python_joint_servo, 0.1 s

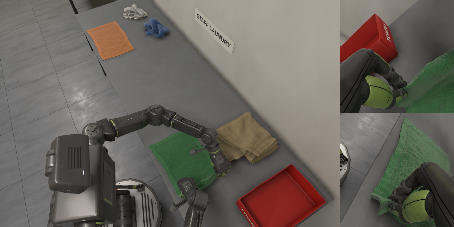R joints 80 33 -79 99 104 -73 -44, 419 -46 67, 3 -9 -100, -29 95 -10, 0, tips 14 36 125, 21 50 126, 5 50 125, -12 47 122, -27 49 109. L joints 76 22 -71 66 97 -57 -34, 604 18 69, 5 -13 -99, -35 92 -14, 0, tips 16 -36 125, 22 -52 126, 8 -50 127, -13 -47 121, -28 -49 109. Torso joints 328. Base. Camera 360 -273 1166, 4 53 -85, 99 -15 -4
right.servo_j([1.398, 0.577, -1.379, 1.734, 1.807, -1.282, -0.761])
right.gripper.move(0.000)
right.move_thumb(0.014, 0.036, 0.125)
right.move_index(0.021, 0.050, 0.126)
right.move_middle(0.005, 0.050, 0.125)
right.move_ring(-0.012, 0.047, 0.122)
right.move_little(-0.027, 0.049, 0.109)
left.servo_j([1.334, 0.390, -1.247, 1.150, 1.686, -1.001, -0.601])
left.gripper.move(0.000)
left.move_thumb(0.016, -0.036, 0.125)
left.move_index(0.022, -0.052, 0.126)
left.move_middle(0.008, -0.050, 0.127)
left.move_ring(-0.013, -0.047, 0.121)
left.move_little(-0.028, -0.049, 0.109)
torso.move(0.328)
base.move(0.000, 0.000, 0.000)

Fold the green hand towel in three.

right.servo_j([1.448, 0.495, -1.407, 1.743, 1.769, -1.292, -0.654])
right.move_thumb(0.019, 0.071, 0.108)
right.move_index(0.019, 0.031, 0.117)
right.move_middle(0.005, 0.043, 0.120)
left.servo_j([1.302, 0.496, -1.211, 1.258, 1.720, -0.979, -0.619])
left.move_thumb(0.019, -0.073, 0.108)
left.move_index(0.018, -0.029, 0.116)
left.move_middle(0.005, -0.038, 0.120)
